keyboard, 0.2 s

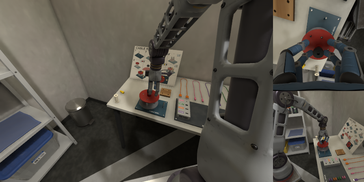R 100 382 479, 0 100 0, -7 0 -100, 48, tips 18 -32 146, 18 32 146, -18 21 148, -18 -23 148. Base. Head -10 39. Camera 514, 0 63 78, 100 0 0

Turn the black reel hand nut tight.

> a1 s4 e13
